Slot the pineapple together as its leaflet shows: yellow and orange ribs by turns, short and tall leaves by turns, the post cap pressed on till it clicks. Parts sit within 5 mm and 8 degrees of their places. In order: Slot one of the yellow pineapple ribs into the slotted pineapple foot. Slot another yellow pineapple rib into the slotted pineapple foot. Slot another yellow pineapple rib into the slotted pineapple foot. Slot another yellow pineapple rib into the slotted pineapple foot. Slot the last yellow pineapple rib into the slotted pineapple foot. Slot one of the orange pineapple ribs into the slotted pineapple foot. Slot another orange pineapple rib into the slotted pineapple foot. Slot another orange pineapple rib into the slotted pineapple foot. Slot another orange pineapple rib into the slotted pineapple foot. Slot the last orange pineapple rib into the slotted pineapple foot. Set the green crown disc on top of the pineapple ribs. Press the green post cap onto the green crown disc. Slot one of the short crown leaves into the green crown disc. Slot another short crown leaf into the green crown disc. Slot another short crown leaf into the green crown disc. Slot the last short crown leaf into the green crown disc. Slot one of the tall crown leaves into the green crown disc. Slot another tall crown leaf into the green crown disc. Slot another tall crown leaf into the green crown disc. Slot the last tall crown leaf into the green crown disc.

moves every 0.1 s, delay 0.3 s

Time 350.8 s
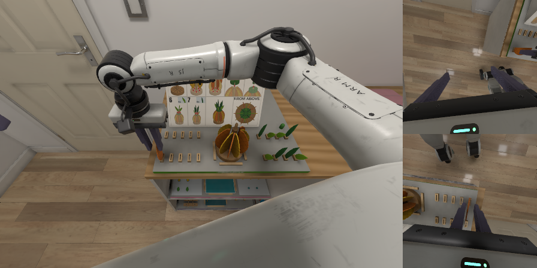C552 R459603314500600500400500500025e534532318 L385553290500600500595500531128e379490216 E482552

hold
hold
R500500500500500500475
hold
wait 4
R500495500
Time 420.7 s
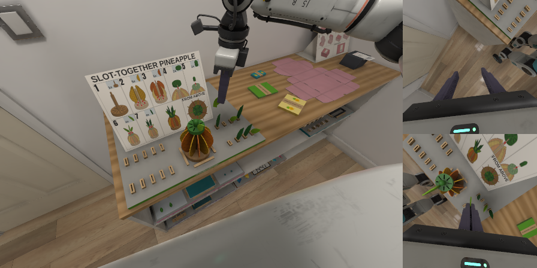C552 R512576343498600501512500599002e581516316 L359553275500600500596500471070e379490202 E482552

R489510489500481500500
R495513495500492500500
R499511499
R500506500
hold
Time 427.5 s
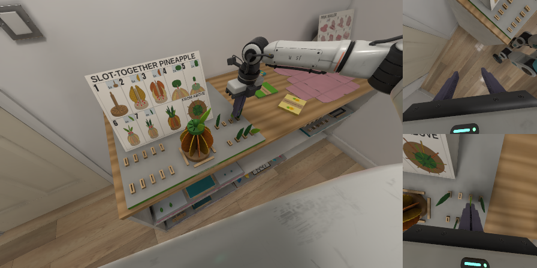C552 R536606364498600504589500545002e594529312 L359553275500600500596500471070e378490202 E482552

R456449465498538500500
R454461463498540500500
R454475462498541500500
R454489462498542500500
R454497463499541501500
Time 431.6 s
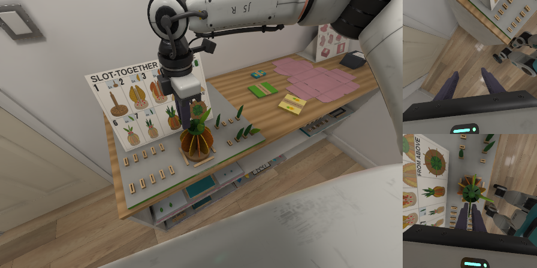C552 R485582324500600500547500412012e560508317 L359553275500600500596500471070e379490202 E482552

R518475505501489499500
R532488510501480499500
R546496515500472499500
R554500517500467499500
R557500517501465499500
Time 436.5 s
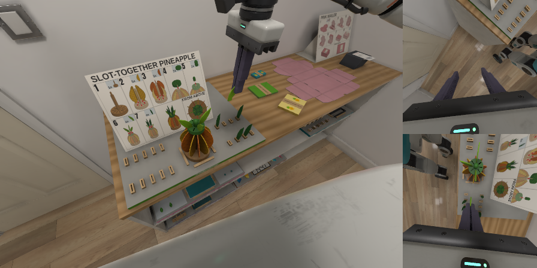C552 R520564340499600499442500582002e588514312 L359553275500600500596500471070e379490202 E482552

R463500495501450500500
R463501495501451500500
R465504496500454501500
R469509496500459501500
R478519497501470501500
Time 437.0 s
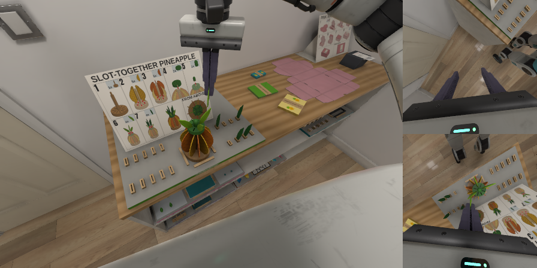C552 R499565338501600499400501500002e569514318 L359553275500600500596500471070e379490202 E482552

R488531498501483501500
R495532499500493500500
R499524500500498500500
R500513500
R500505500
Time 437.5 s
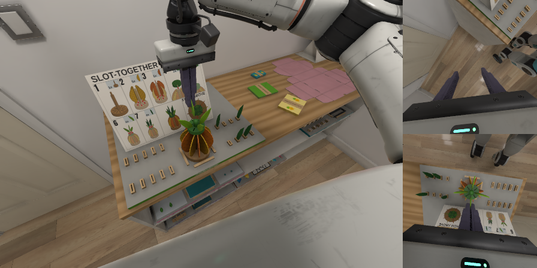C552 R489577336501600499412500453002e561521320 L359553275500600500596500471070e378490202 E482552

hold
hold
hold
hold
hold
hold
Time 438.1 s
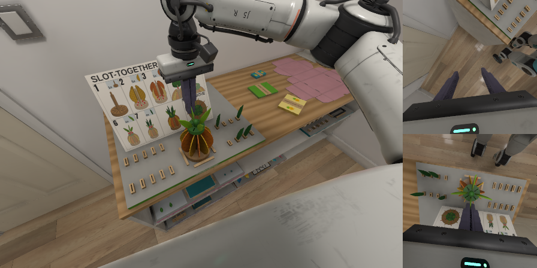C552 R489580336500600500412500453002e562523321 L359553275500600500596500471070e378490202 E482552

R500501500
R500502500
R500504500
R500504500
R501504500
R501504500
R500504500
R500504500
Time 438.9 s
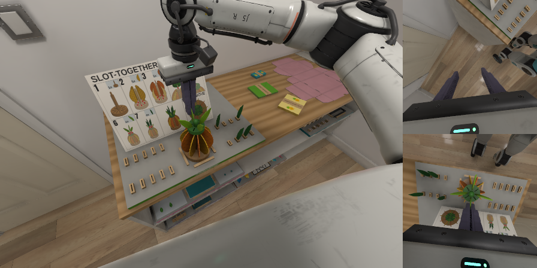C552 R489582336500600500412500453002e562524321 L359553275500600500596500471070e379490202 E482552

R500504500
hold
hold
hold
R499500500500500500510
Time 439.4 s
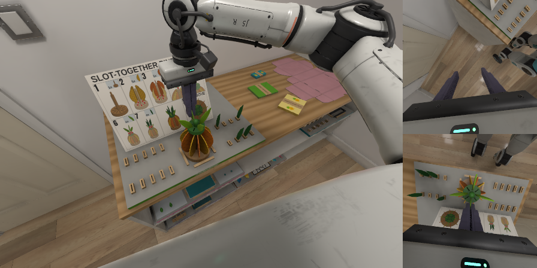C552 R489584336500600500412500453002e562525321 L359553275500600500596500471070e378490202 E482552

hold
R500500500
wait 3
R500495500
R500488500
R500478500500500500515
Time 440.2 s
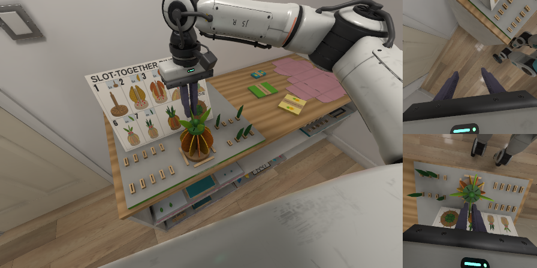C552 R489584336500600500412500453012e562525321 L359553275500600500596500471070e378490202 E482552

R500468500e497482497
R505470503e500483497
R513482509e510491497
R524499518
R536515527
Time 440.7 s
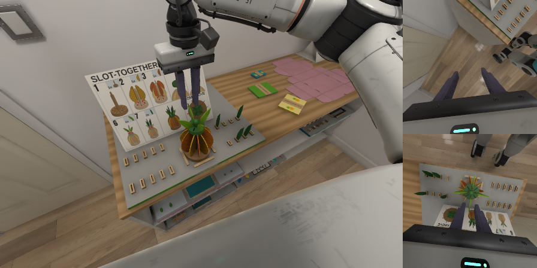C552 R490571337500600500412500453027e562518320 L359553275500600500596500471070e379490202 E482552

R542530531
R544543532
R538550528
R528551520
R517550512
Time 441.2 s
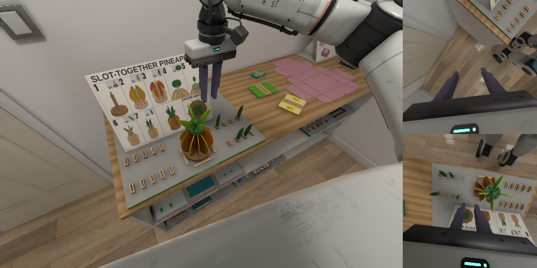C552 R509582351500600499412500453027e576525319 L359553275500600500596500471070e378490202 E482552

R507547505
R501539501
R500526500
R500514500
R500505500
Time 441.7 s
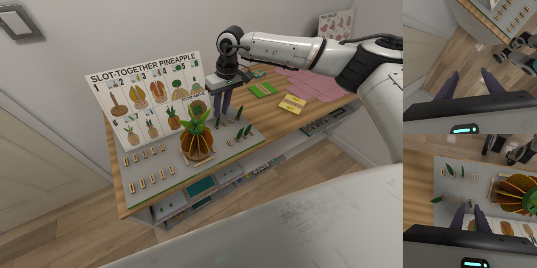C552 R518608357500600499412500453027e581537318 L359553275500600500596500471070e378490202 E482552

hold
hold
R500500500
hold
hold
hold
R500500500500500500473
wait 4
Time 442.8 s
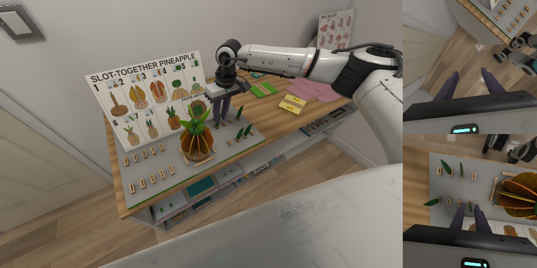C552 R518612357500600500412500453027e581538318 L359553275500600500596500471070e379490202 E482552

hold
R500496500
R500489500
R500476500500501500500
R499461499500502500500e501481499
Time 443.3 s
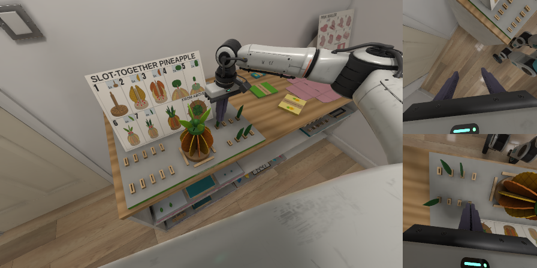C552 R518611357500600500412500453002e581538318 L359553275500600500596500471070e379490202 E482552

R496451497500508500500e498475500
R491447493500518500500
R486445488499529500500
R481444483499540500500
R478448481500547500500
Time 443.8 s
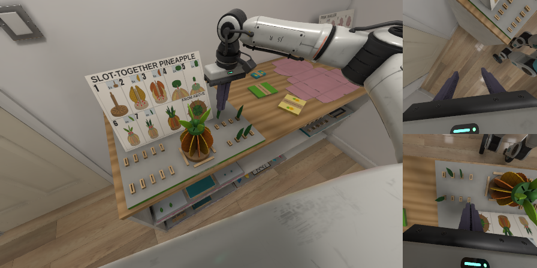C552 R516589356500600501406500467002e581528318 L359552275500600500596500471070e379489202 E482552

R477453480500549500500
R477463480499549500500
R477478481499549500500e482481499
R477491481500550500500e484485499
R477498480500550500500e485490499
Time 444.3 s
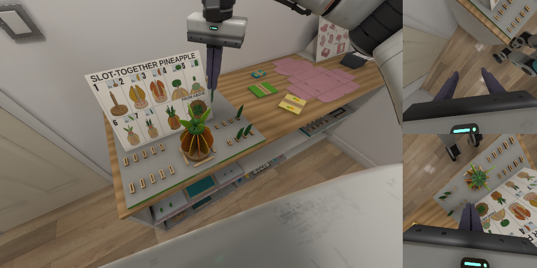C552 R504562345500600500414500551002e571514318 L359552275500600500596500471070e379489202 E482552

R477500481500549501500e486490498
R477500481500549501500e486490498
R480500483500544501500
R485503486500535500500
R489510491500523500500
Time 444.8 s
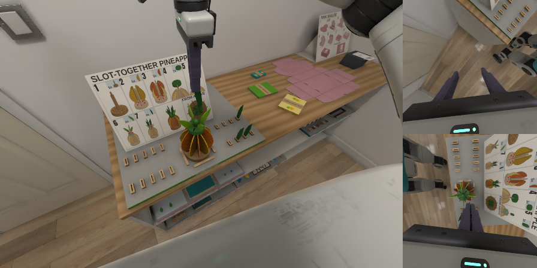C552 R491560334500600500491500600002e562507317 L359553275500600500596500471070e379490202 E482552

R495521496500511501500
R499525499
R500521500
R500512500500500500500
R500505500
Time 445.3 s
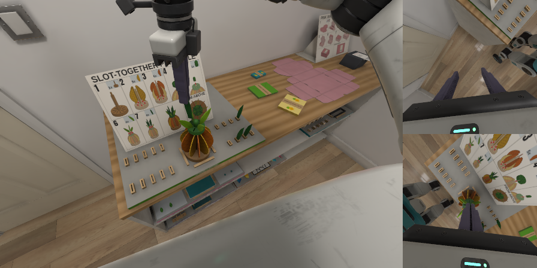C552 R486568330500600500529500596002e560509318 L359553275500600500596500471070e378490202 E482552

hold
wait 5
R500501500
R500503500
R500504500
R500504500
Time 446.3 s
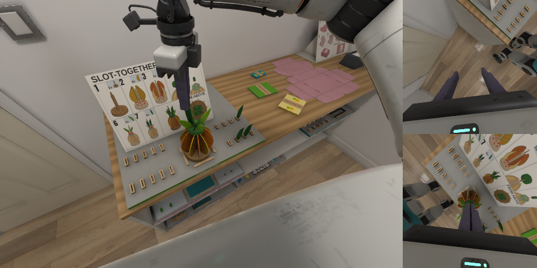C552 R486571330500600500529500596002e560511318 L359553275500600500596500471070e378490202 E482552

R500504500
R500505500
R500505500
R500504500
R500503499
